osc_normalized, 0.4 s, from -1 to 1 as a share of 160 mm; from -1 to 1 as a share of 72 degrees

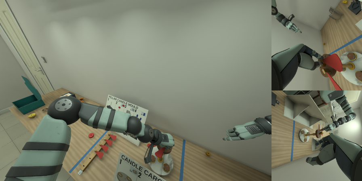R 442 -437 321, 35 11 -93, -28 96 1, 33, tips 13 7 104, 13 71 105, 5 36 62, -9 34 55. L 417 -131 252, 30 -12 -95, -4 99 -13, 0, tips 11 -29 104, 22 -40 105, 6 -38 53, -8 -36 47. Base. Camera 144 4 747, 86 7 -51, 8 -100 0

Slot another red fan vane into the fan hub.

[0.000, 0.000, 0.000, 0.000, 0.000, 0.000, 0.16, 0.000, 0.000, 0.000, 0.000, 0.000, 0.000, 0.000, 0.000, 0.000, 0.000, 0.000, 0.000, 0.005, -0.003, 0.005, -0.076, 0.019, 0.192, 1.00, 0.000, 0.000, 0.000, 0.000, 0.000, 0.000, 0.000, 0.000, 0.000, 0.000, 0.000, 0.000, 0.000, 0.000, 0.000]
